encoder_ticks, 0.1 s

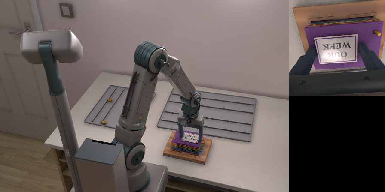R joints 26 19 -5 132 2 29 -30, 375 -182 86, -1 -1 -100, 4 100 -1, 80. Torso joints 499. Base. Camera -898 -452 1285, 75 28 -59, 31 -95 -6
2340,2266,1997,3545,2069,2382,1712,80,499,0,0,2048

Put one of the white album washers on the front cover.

2338,2242,1994,3540,2066,2411,1715,88,499,0,0,2048
